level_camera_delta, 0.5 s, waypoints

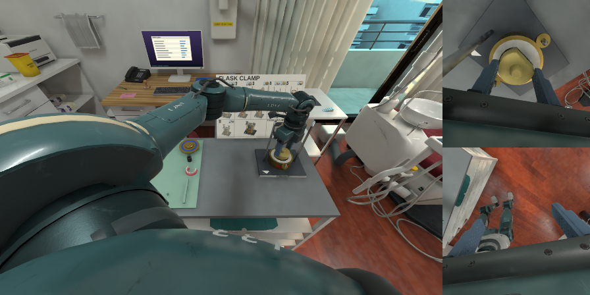R 455 70 -29, 0 100 0, 74 0 -67, 110. L 251 462 448, 0 100 -1, 84 0 54, 56. Base. Head 42 45. Camera 546, 0 71 71, 100 0 0

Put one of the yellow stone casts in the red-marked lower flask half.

R500500500 L500513500500500500494 B500500500
